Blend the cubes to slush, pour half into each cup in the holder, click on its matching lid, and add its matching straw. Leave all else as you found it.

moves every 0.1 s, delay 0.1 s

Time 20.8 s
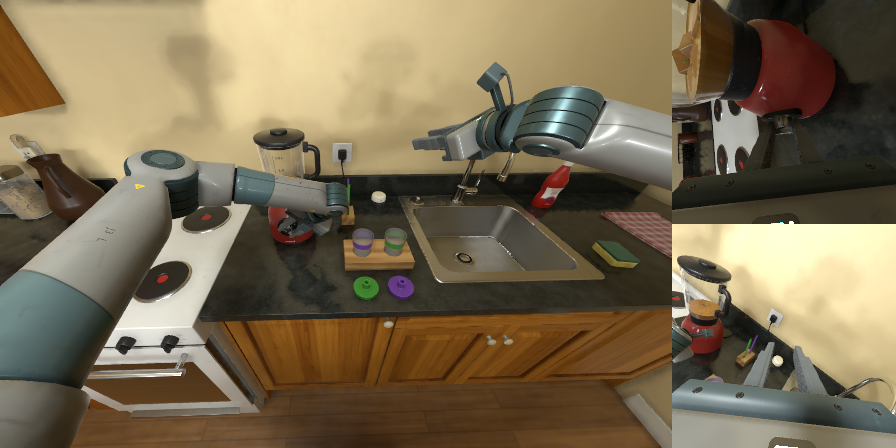C538 R550546389471539588587473541037e643537293 L454622395439570537575566499033e421547338 E500538

R507537480477513509500e495494505
R508535480479513507500
R508533481481512505500
R508529482483511504500
R507524483486509502500
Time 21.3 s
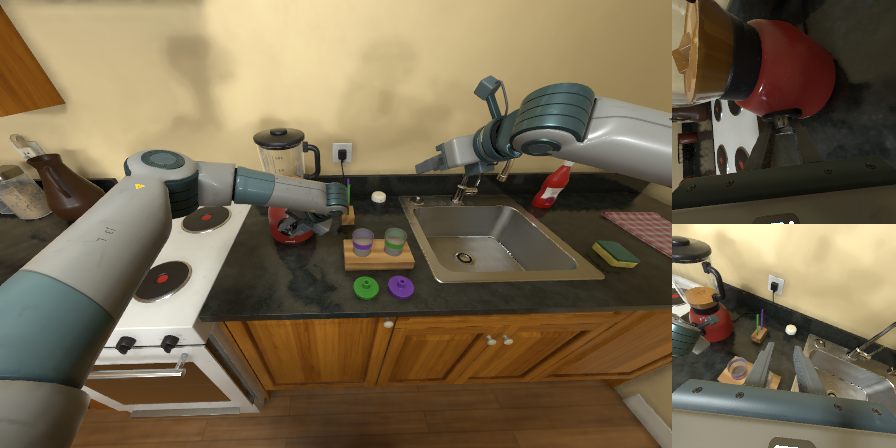C538 R553560381480561577596495529037e642535294 L454622395439570537575566499033e421547338 E500538

R506519486489508501500e497495503
R505513488492506501500e497496502
R503507492494504500500
R501504495
hold
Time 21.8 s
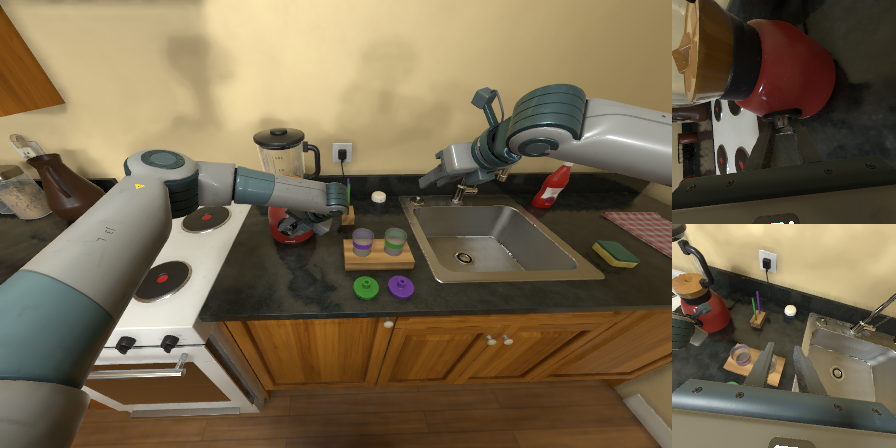C538 R556567377485570570598500520037e641534294 L454622395439570537575566499033e421547338 E500538

R499500498500500500500
hold
hold
hold
hold
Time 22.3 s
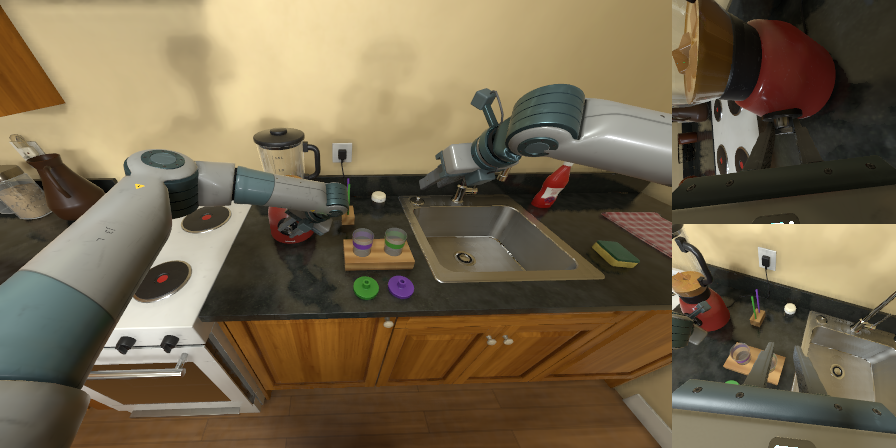C538 R556567377486571569598500520037e641534295 L454622395439570537575566499033e421547338 E500538

hold
R497498498
hold
hold
hold
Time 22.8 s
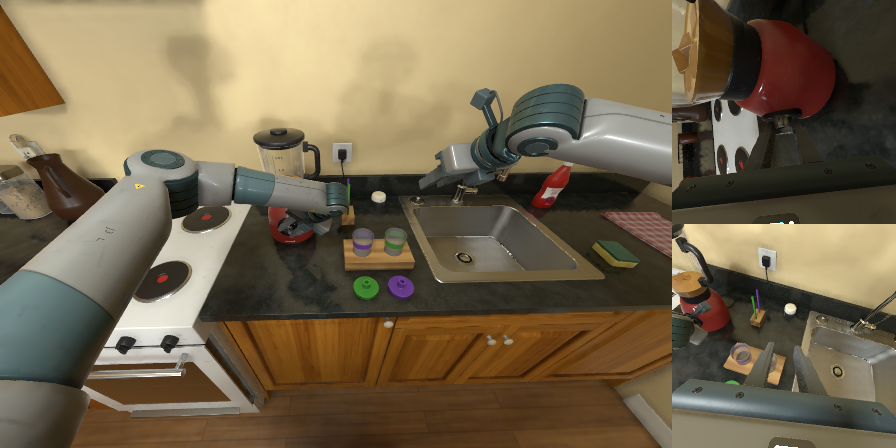C538 R556567377486571569598500520037e641534295 L454622395439570537575566499033e421547338 E500538

hold
hold
hold
hold
hold
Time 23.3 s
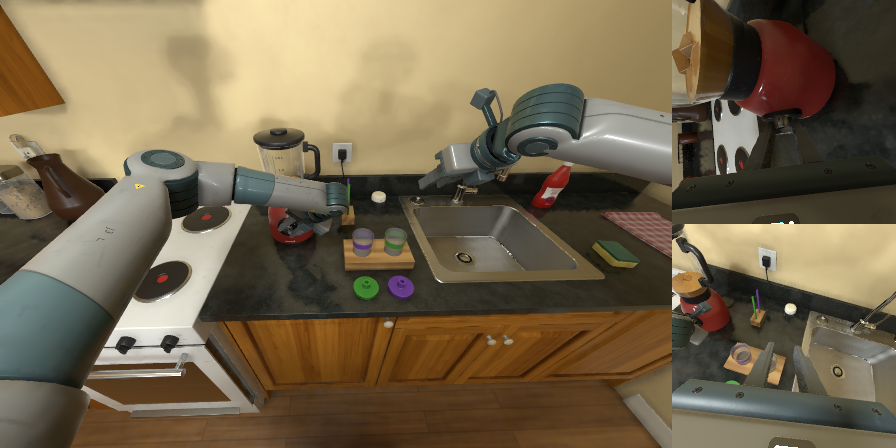C538 R555567377486571569598500520037e641534295 L454622395439570537575566499033e421547338 E500538

hold
hold
hold
hold
hold
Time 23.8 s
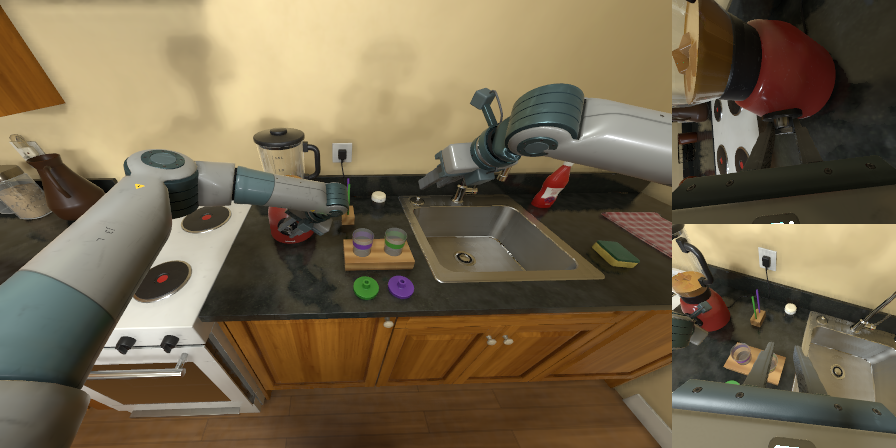C538 R555567377486571569598500520037e641534295 L454622395439570537575566499033e421547338 E500538

hold
hold
hold
hold
hold
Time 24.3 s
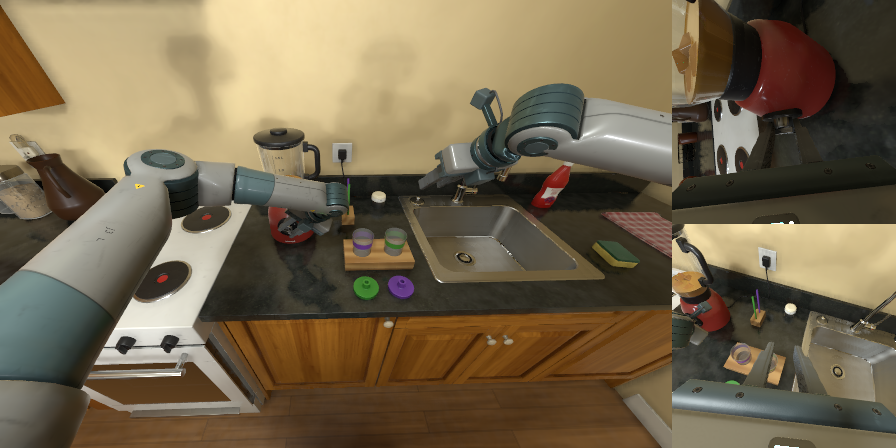C538 R555567377486571569598500520037e641534295 L454622395439570537575566499033e421547338 E500538

hold
hold
hold
hold
hold
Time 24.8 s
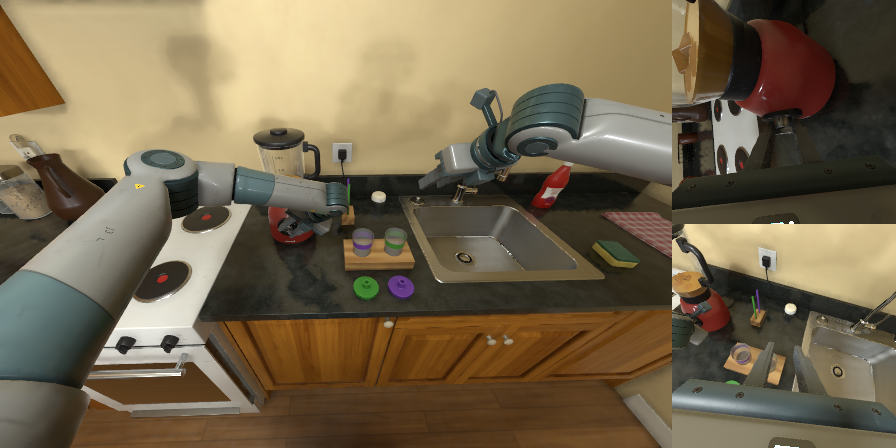C538 R555567377486571569598500520037e641534295 L454622395439570537575566499033e421547338 E500538

hold
hold
hold
hold
hold
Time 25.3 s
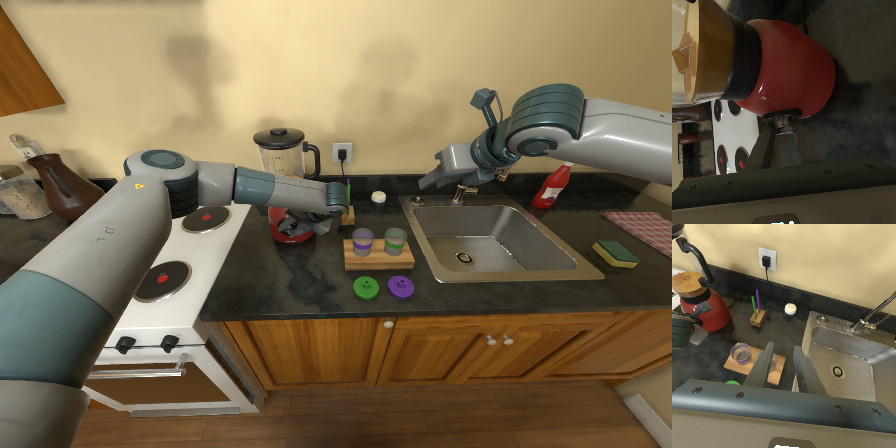C538 R555567377486571569598500520037e641534295 L454622395439570537575566499033e421547338 E500538

hold
hold
hold
hold
hold
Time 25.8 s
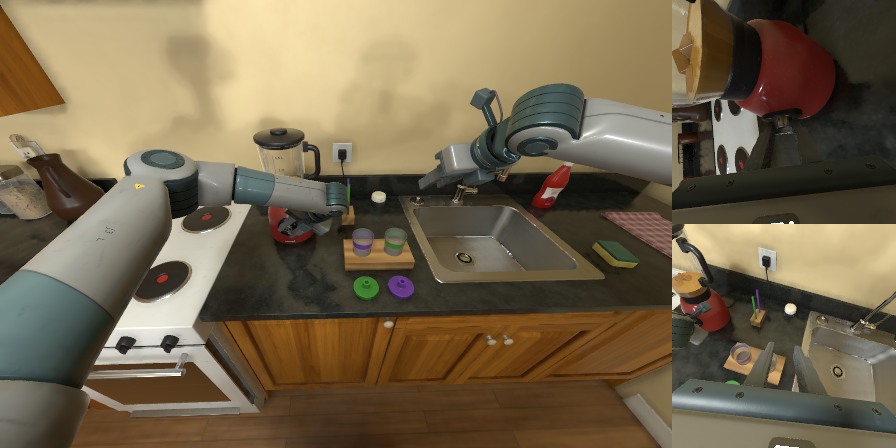C538 R555567377486571569598500520037e641534295 L454622395439570537575566499033e421547338 E500538

hold
hold
hold
hold
hold
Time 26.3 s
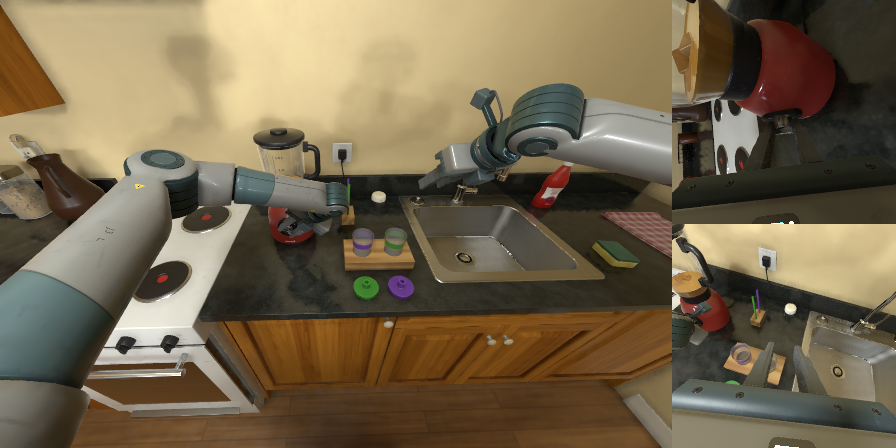C538 R555567377486571569598500520037e641534295 L454622395439570537575566499033e421547338 E500538

hold
hold
hold
hold
hold
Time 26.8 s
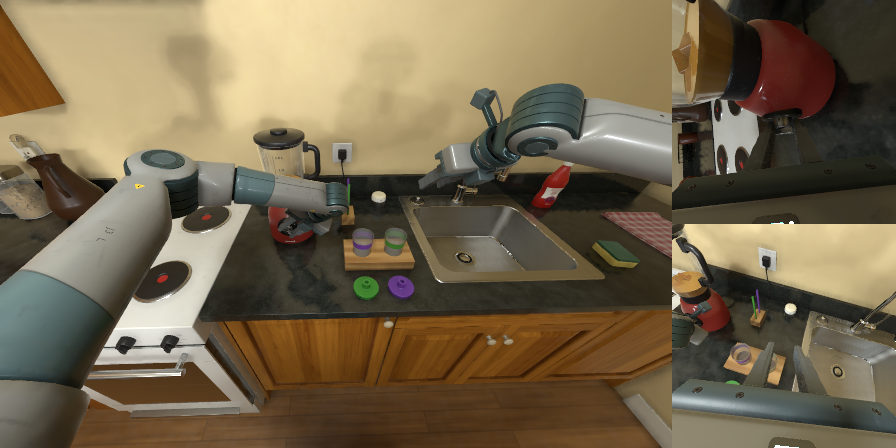C538 R555567377486571569598500520037e641534295 L454622395439570537575566499033e421547338 E500538

hold
hold
hold
hold
hold
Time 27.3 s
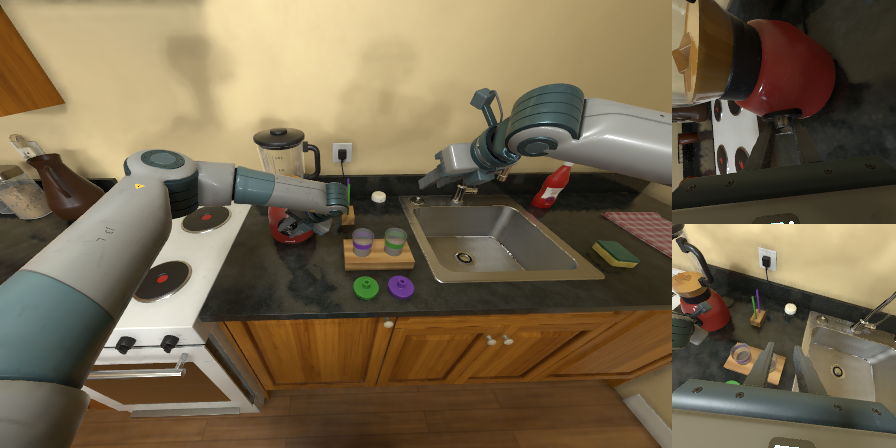C538 R555567377486571569598500520037e641534295 L454622395439570537575566499033e421547338 E500538

hold
hold
hold
hold
hold
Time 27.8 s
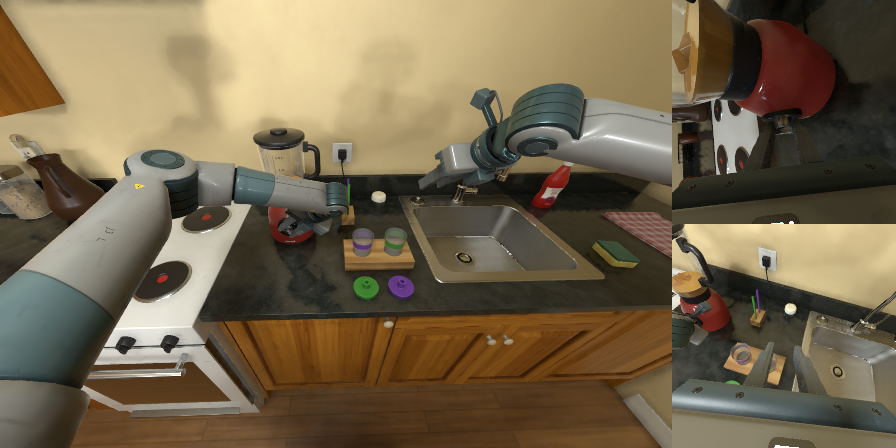C538 R555567377486571569598500520037e641534295 L454622395439570537575566499033e421547338 E500538

hold
hold
hold
hold
hold
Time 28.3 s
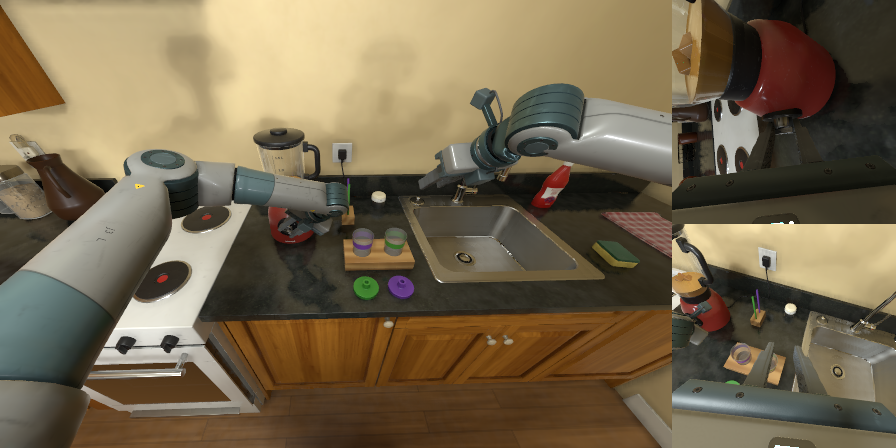C538 R555567377486571569598500520037e641534295 L454622395439570537575566499033e421547338 E500538

hold
hold
hold
hold
hold
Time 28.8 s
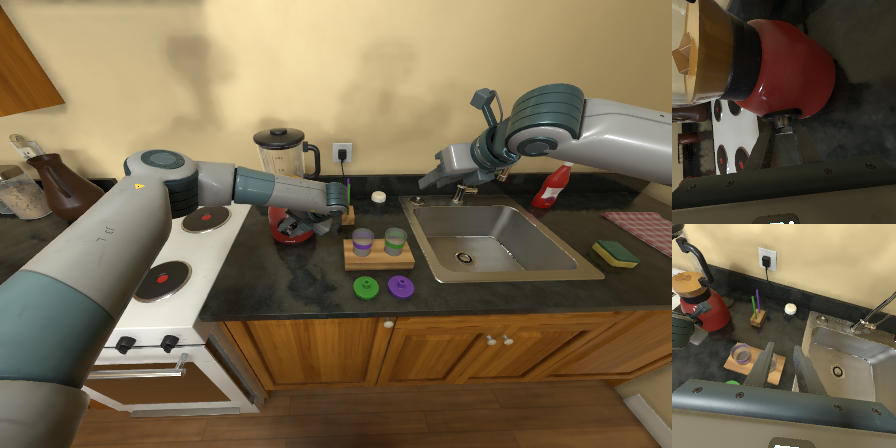C538 R555567377486571569598500520037e641534295 L454622395439570537575566499033e421547338 E500538

hold
hold
hold
hold
hold
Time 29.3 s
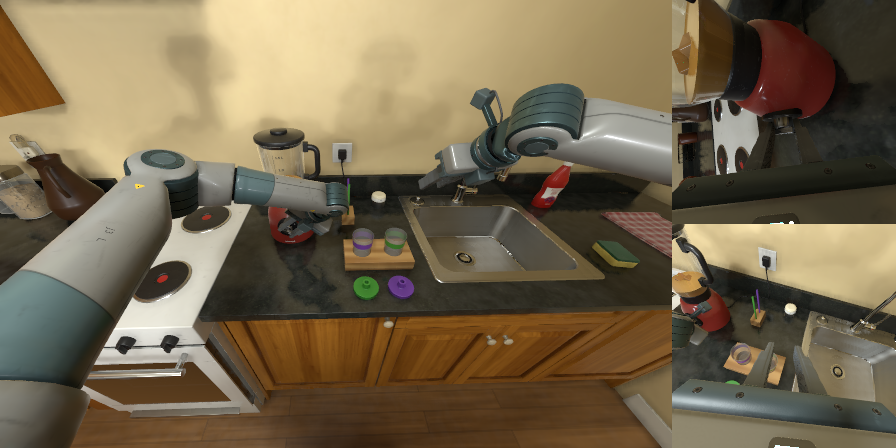C538 R555567377486571569598500520037e641534295 L454622395439570537575566499033e421547338 E500538

hold
hold
hold
hold
hold
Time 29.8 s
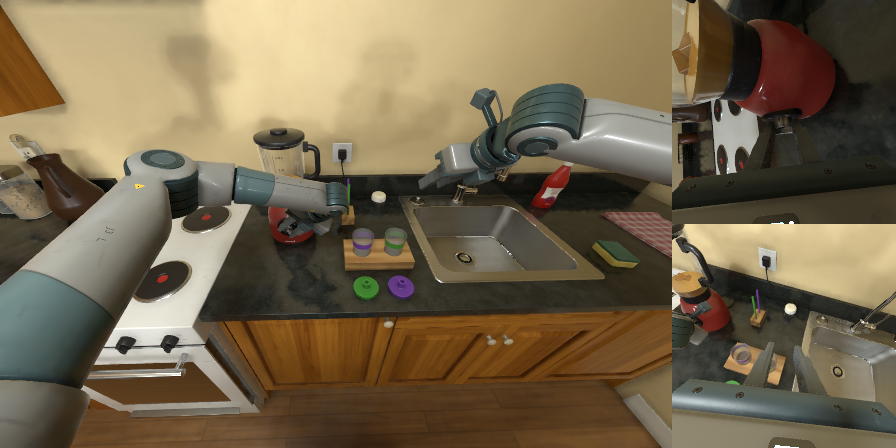C538 R555567377486571569598500520037e641534295 L454622395439570537575566499033e421547338 E500538

hold
hold
hold
hold
hold
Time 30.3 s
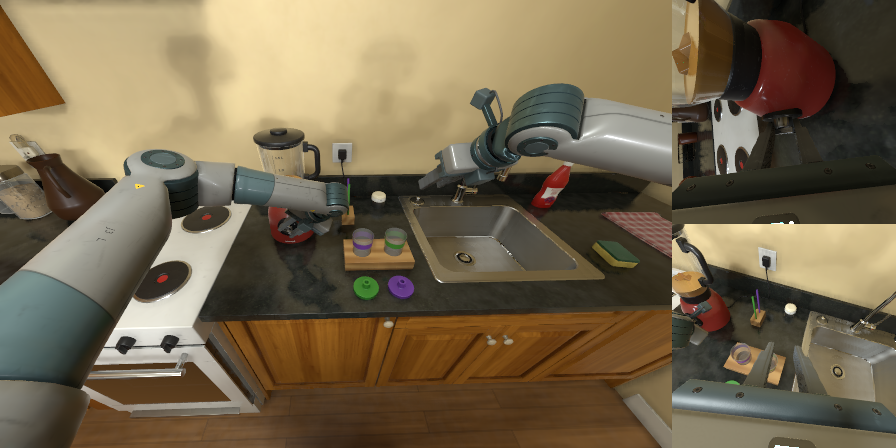C538 R555567377486571569598500520037e641534295 L454622395439570537575566499033e421547338 E500538

hold
hold
hold
hold
hold
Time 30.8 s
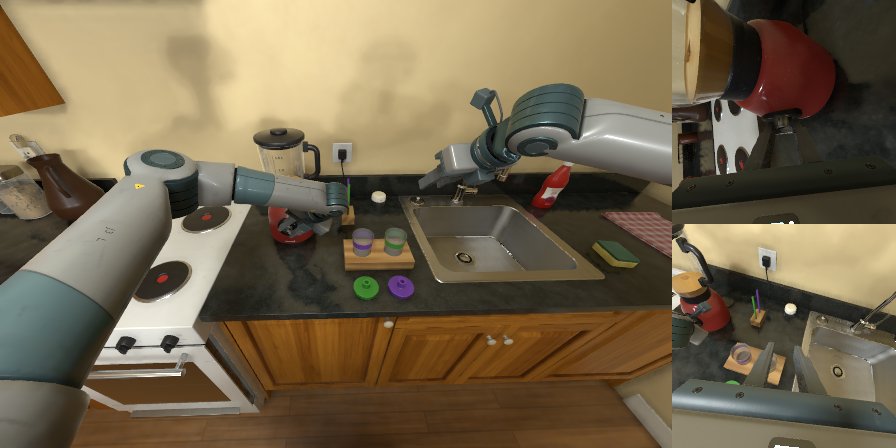C538 R555567377486571569598500520037e641534295 L454622395439570537575566499033e421547338 E500538

hold
hold
hold
hold
hold
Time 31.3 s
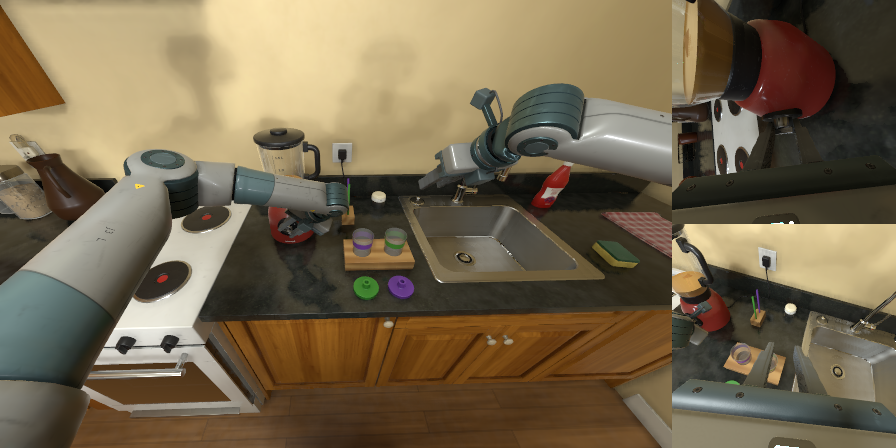C538 R555567377486571569598500520037e641534295 L454622395439570537575566499033e421547338 E500538

hold
hold
hold
hold
hold
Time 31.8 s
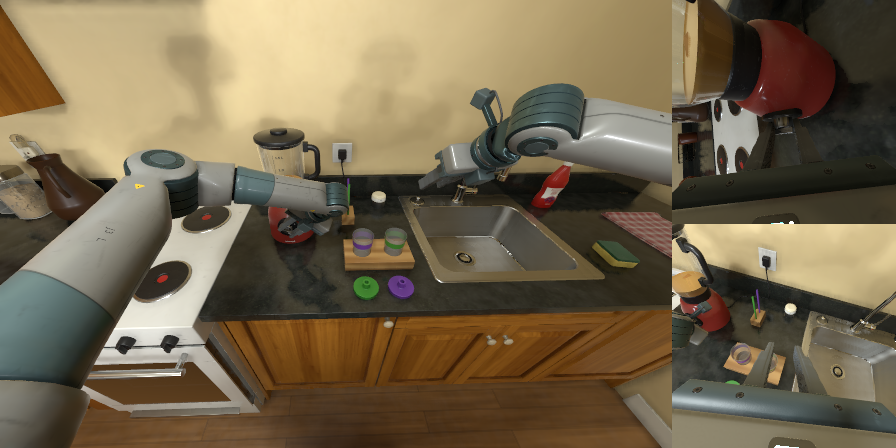C538 R555567377486571569598500520037e641534295 L454622395439570537575566499033e421547338 E500538

hold
hold
hold
hold
hold
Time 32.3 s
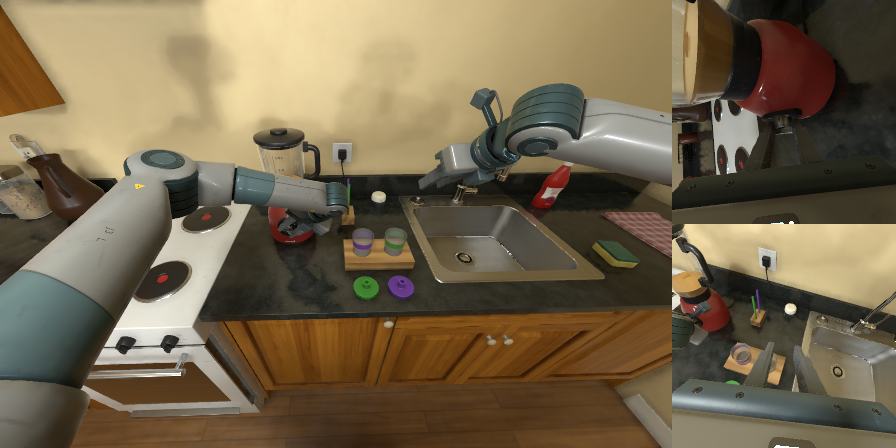C538 R555567377486571569598500520037e641534295 L454622395439570537575566499033e421547338 E500538

hold
hold
hold
hold
hold
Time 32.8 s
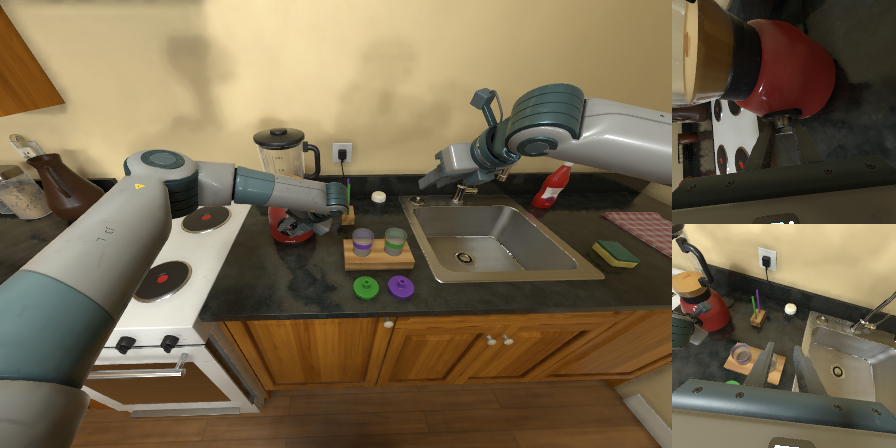C538 R555567377486571569598500520037e641534295 L454622395439570537575566499033e421547338 E500538

hold
hold
hold
hold
hold
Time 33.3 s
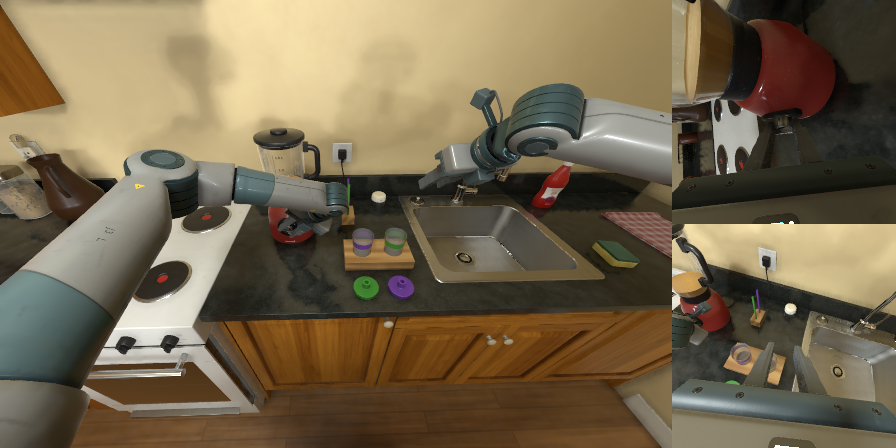C538 R555567377486571569598500520037e641534295 L454622395439570537575566499033e421547338 E500538

hold
hold
hold
hold
hold
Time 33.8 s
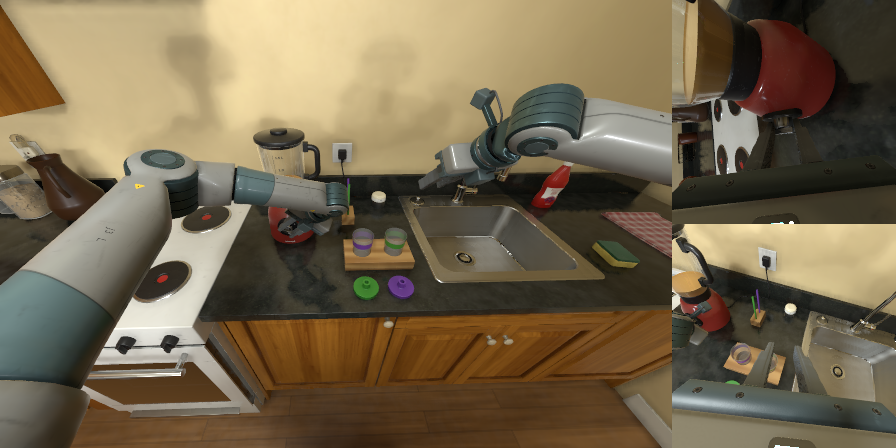C538 R555567377486571569598500520037e641534295 L454622395439570537575566499033e421547338 E500538

hold
hold
hold
hold
hold
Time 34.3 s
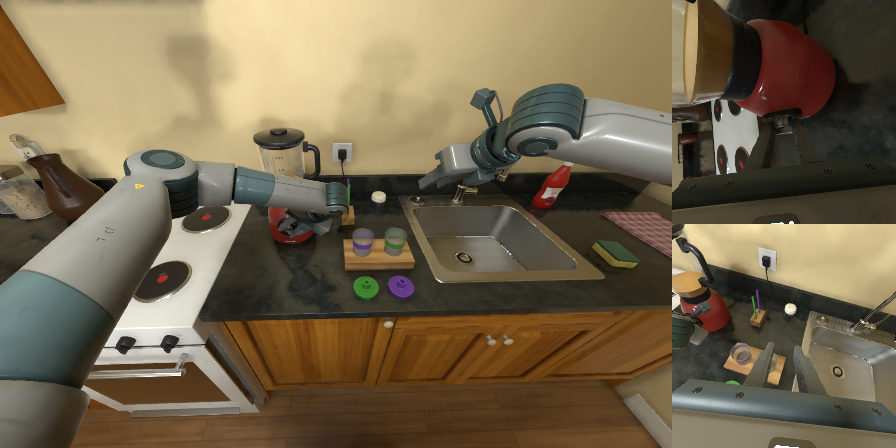C538 R555567377486571569598500520037e641534295 L454622395439570537575566499033e421547338 E500538

hold
hold
hold
hold
hold
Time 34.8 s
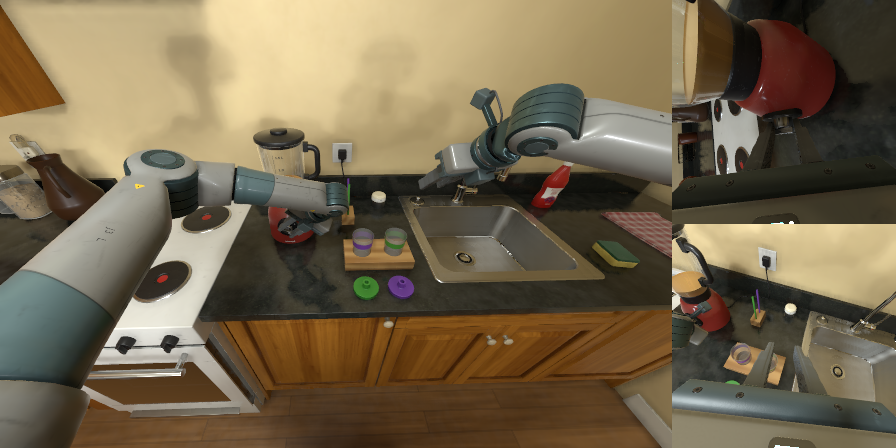C538 R555567377486571569598500520037e641534295 L454622395439570537575566499033e421547338 E500538

hold
hold
hold
hold
hold
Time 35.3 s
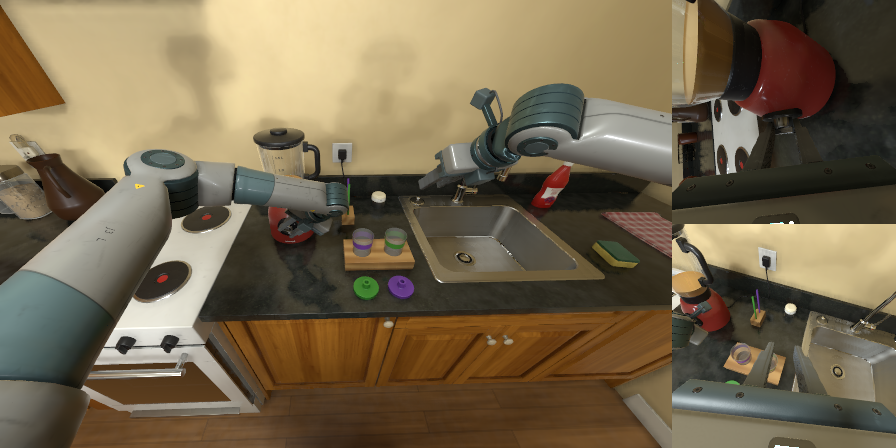C538 R555567377486571569598500520037e641534295 L454622395439570537575566499033e421547338 E500538

hold
hold
hold
hold
hold
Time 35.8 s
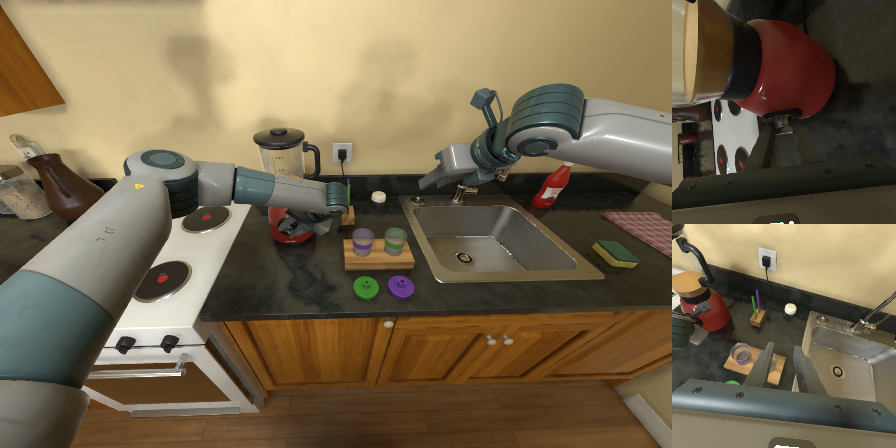C538 R555567377486571569598500520037e641534295 L454622395439570537575566499033e421547338 E500538

hold
hold
hold
hold
hold
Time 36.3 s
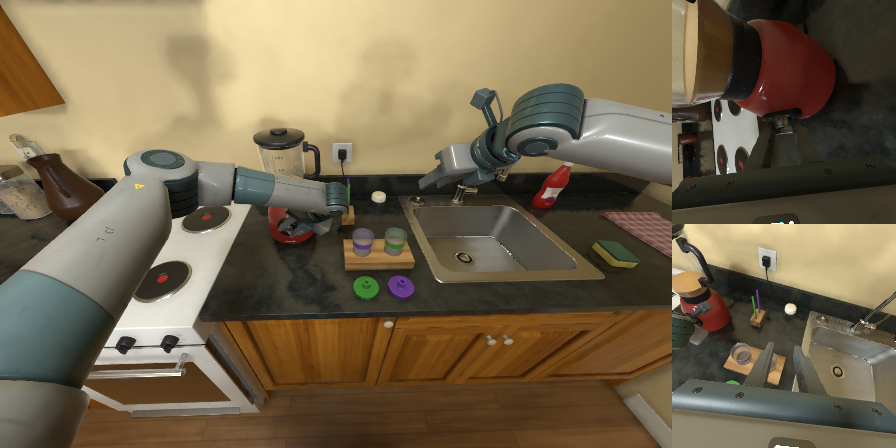C538 R555567377486571569598500520037e641534295 L454622395439570537575566499033e421547338 E500538

hold
hold
hold
hold
hold
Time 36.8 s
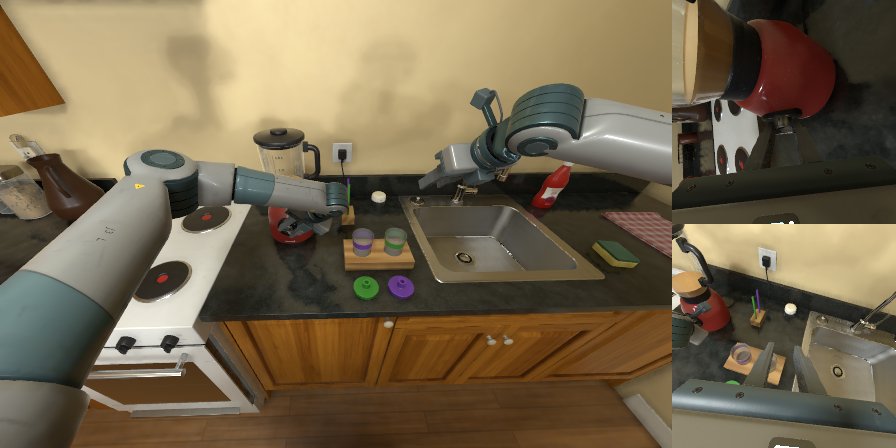C538 R555567377486571569598500520037e641534295 L454622395439570537575566499033e421547338 E500538

hold
hold
hold
hold
hold
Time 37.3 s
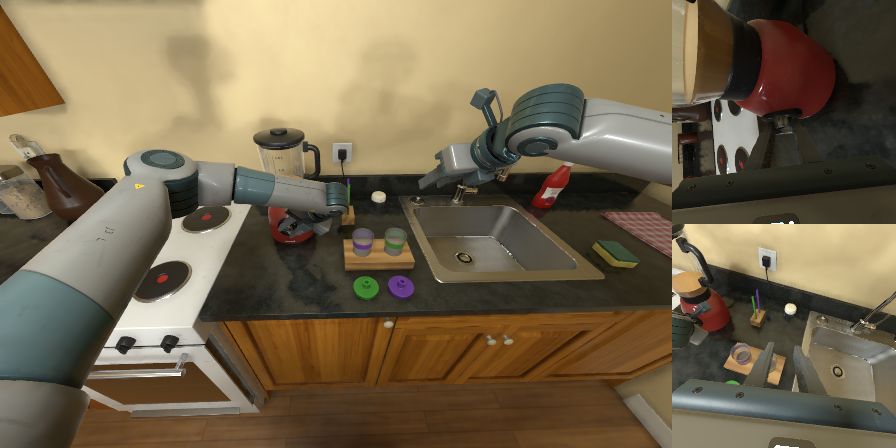C538 R555567377486571569598500520037e641534295 L454622395439570537575566499033e421547338 E500538

hold
hold
hold
hold
hold
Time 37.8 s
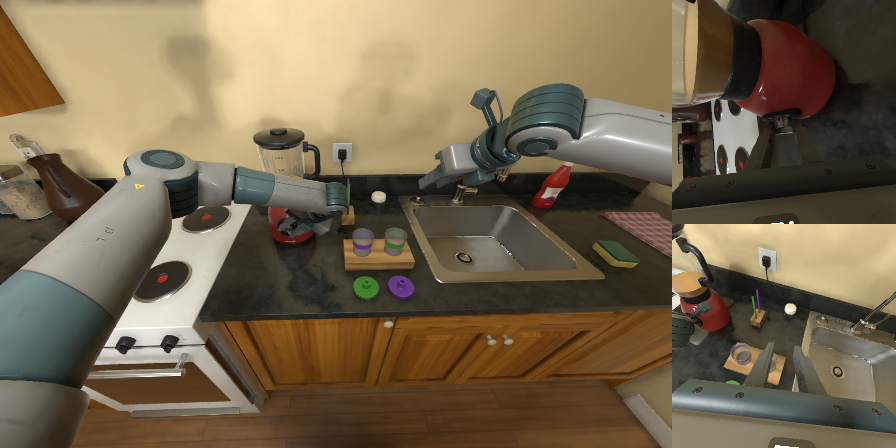C538 R555567377486571569598500520037e641534295 L454622395439570537575566499033e421547338 E500538

hold
hold
hold
hold
hold
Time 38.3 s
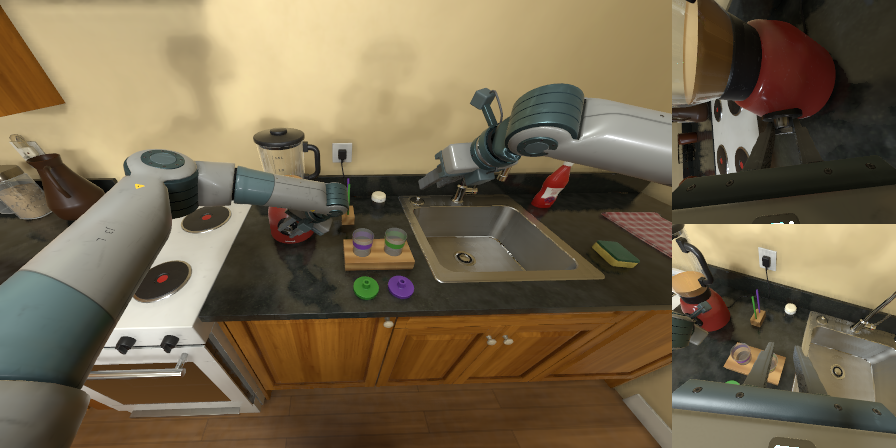C538 R555567377486571569598500520037e641534295 L454622395439570537575566499033e421547338 E500538

hold
hold
hold
hold
hold
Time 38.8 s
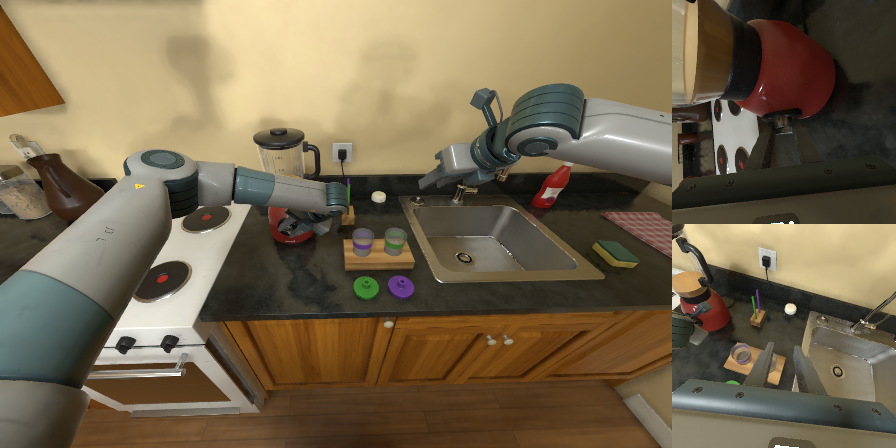C538 R555567377486571569598500520037e641534295 L454622395439570537575566499033e421547338 E500538

hold
hold
hold
hold
hold
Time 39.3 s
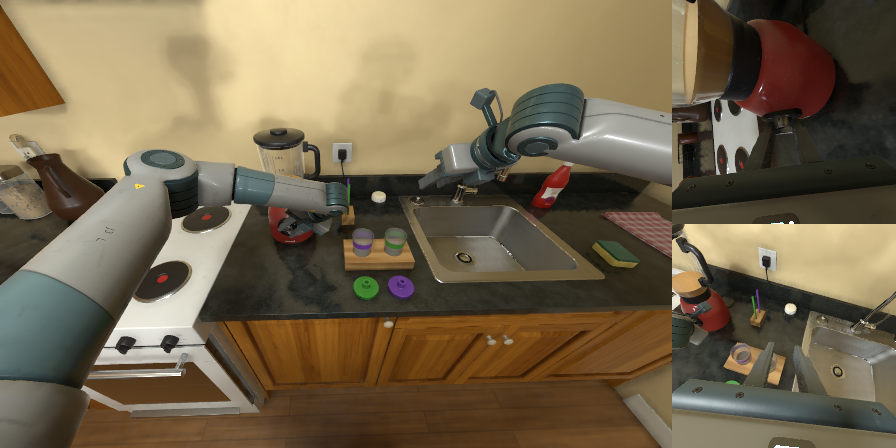C538 R555567377486571569598500520037e641534295 L454622395439570537575566499033e421547338 E500538

hold
hold
hold
hold
hold
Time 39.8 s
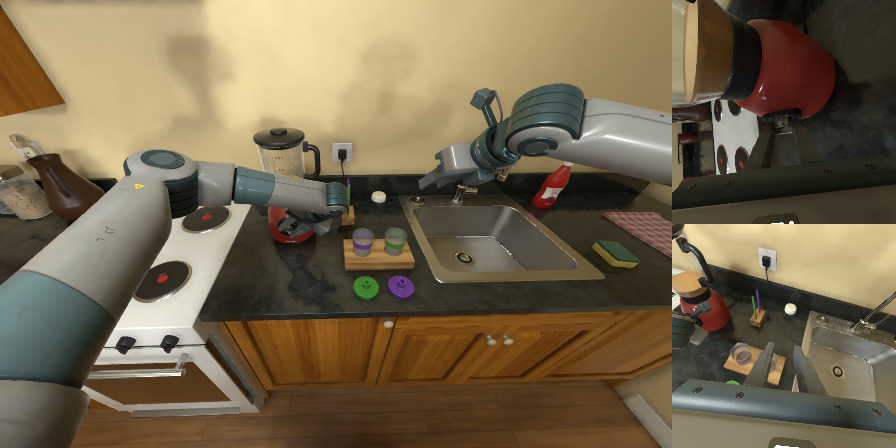C538 R555567377486571569598500520037e641534295 L454622395439570537575566499033e421547338 E500538

hold
hold
hold
hold
hold
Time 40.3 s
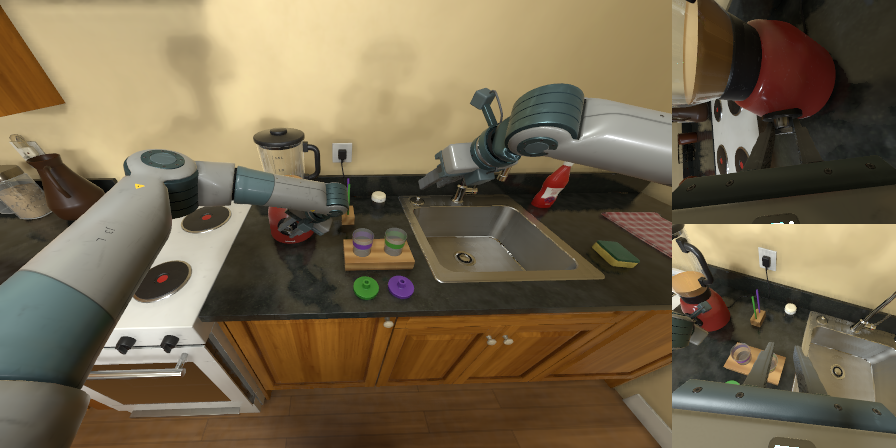C538 R555567377486571569598500520037e641534295 L454622395439570537575566499033e421547338 E500538

L499499498500500499500
L499499498500500496500
L500499498500500491500
L500500498500499486500
L500500498500499481500
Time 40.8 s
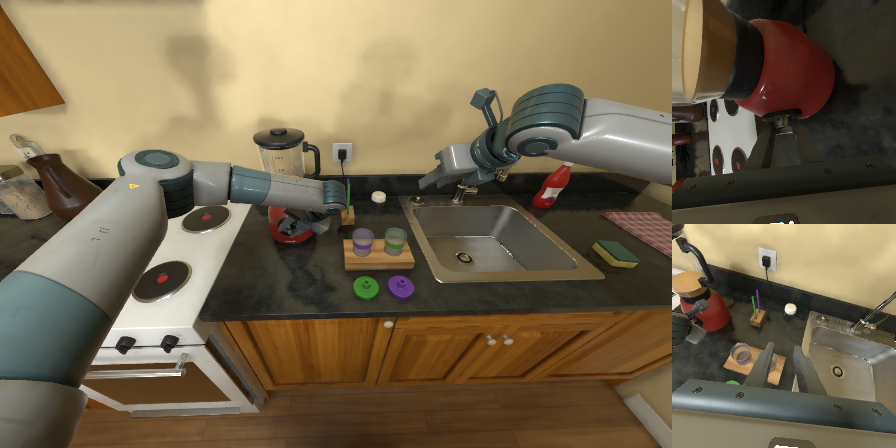C538 R555567377486571569598500520037e641534295 L454622395442573537578562499033e419547338 E500538

L501500498500499478500
L501500498500499476500
L501500498500499475500
L501500498500499475500
L501500498500499475500
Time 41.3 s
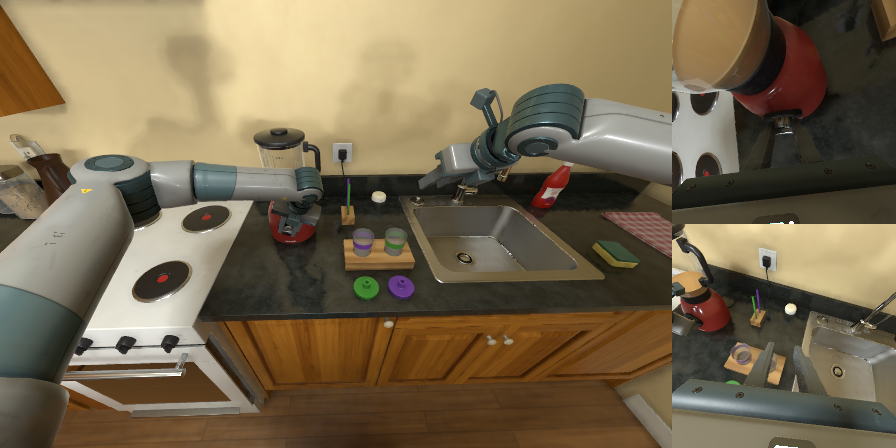C538 R556567377486571569598500520037e641534295 L455622395467587537594535501033e404547334 E500538

L501500498500499475500
L502500498500499474500
L502500498500499474500
L502499498500499474500
L502499498500499475500
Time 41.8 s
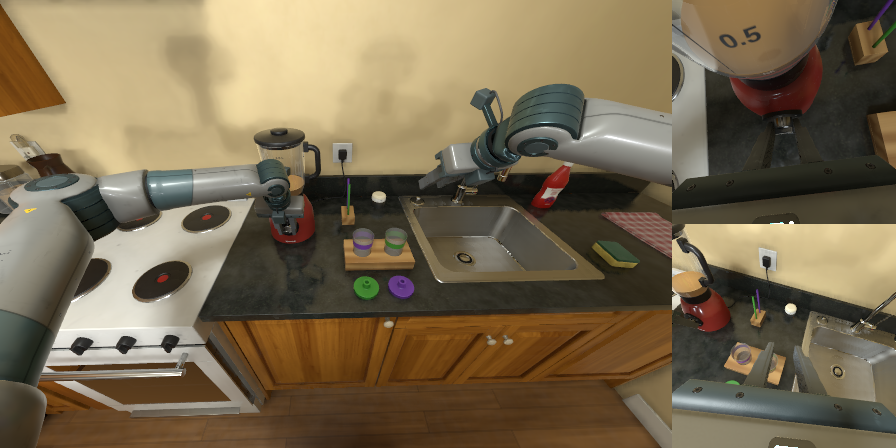C538 R556567377486571569598500520037e641534295 L456622396498593538600501503033e386552327 E500538

L502499498500499475500
L502499498501499475500
L502499498501499475500
L502499498501499475500
L502499498501499475500
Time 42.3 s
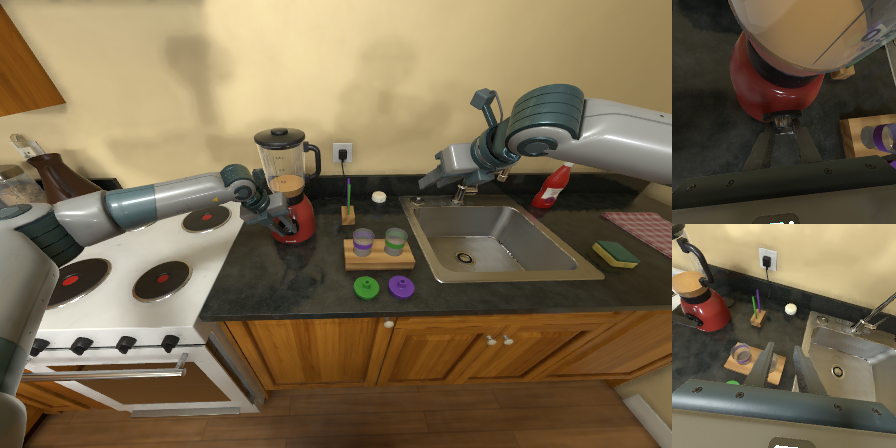C538 R556567377486571569598500520037e641534295 L457622396530587539594466505033e371561317 E500538

L502498498501499475500
L503498498501499475500
L503498498501499475500
L503498498501499475500
L503498498501499475500
